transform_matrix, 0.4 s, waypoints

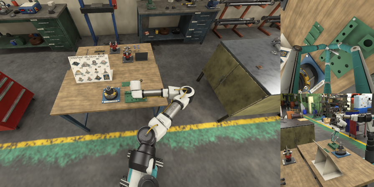R 273 -698 104, 24 -48 -84, -41 74 -54, 9, tips 0 -11 198, 9 6 198, -10 6 198. Base. Head -76 56. Camera 45 -81 987, 14 -54 -83, -97 -24 0
matrix: -0.880 -0.411 0.240 0.273 -0.475 0.737 -0.480 -0.698 0.020 -0.537 -0.844 0.104; gripper: 0.009; thumb: 0.000 -0.011 0.198; index: 0.009 0.006 0.198; middle: -0.010 0.006 0.198
base: 0.000 0.000 0.000
head: -1.325 0.977

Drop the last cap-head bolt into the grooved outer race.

matrix: -0.680 -0.493 0.543 0.325 -0.732 0.412 -0.542 -0.681 0.044 -0.766 -0.642 0.128; gripper: 0.000; thumb: 0.000 0.001 0.194; index: -0.004 -0.003 0.193; middle: 0.003 -0.003 0.192
